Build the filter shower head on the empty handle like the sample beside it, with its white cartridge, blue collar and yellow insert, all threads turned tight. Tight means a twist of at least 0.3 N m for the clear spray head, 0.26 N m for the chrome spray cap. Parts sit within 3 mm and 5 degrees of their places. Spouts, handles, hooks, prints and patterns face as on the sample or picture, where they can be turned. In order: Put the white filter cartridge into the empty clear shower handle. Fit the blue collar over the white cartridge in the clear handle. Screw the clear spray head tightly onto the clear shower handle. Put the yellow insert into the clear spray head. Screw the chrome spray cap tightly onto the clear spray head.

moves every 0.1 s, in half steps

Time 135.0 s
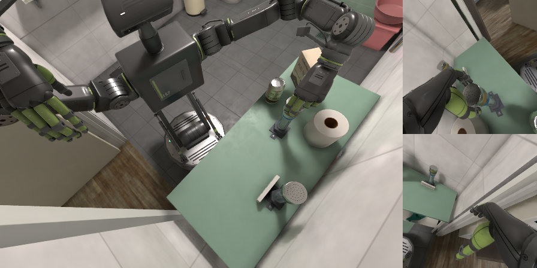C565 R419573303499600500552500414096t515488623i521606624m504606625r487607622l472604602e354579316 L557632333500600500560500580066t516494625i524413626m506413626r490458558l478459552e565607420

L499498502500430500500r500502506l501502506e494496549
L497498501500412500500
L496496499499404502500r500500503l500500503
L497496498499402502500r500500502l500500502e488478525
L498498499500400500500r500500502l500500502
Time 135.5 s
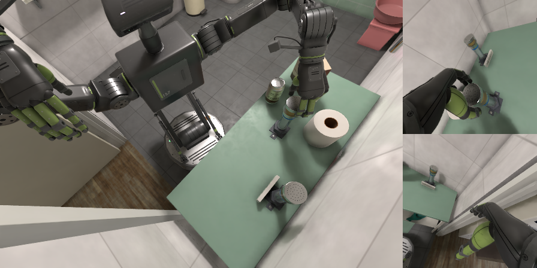C565 R419572303499600500552500414096t515488623i521606624m504606625r487607622l472604602e354579316 L557632333500600500481500598066t515494625i523413626m506412626r490460564l478460558e563604430

L498498499500400500500r500500502
L497498498500400500500r500500502
L499498497500400500500
L499498497500400500500
L498498499501400503500
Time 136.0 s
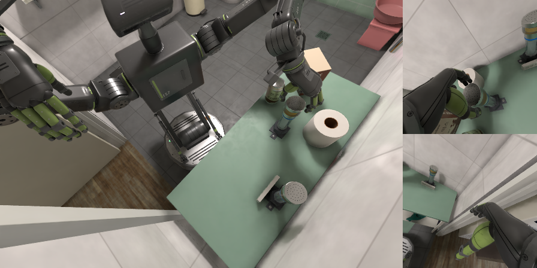C565 R419572303499600500552500414096t515488623i521606624m504606625r487607622l472604602e354579316 L557632333500600500410500544066t515494625i523413626m506412626r490460566l478461559e558591420

L500500500501402503500
L500500500502402501500e462454417
L500500500502400501500e455456417
L500498500500400500500
L500500500500402500500
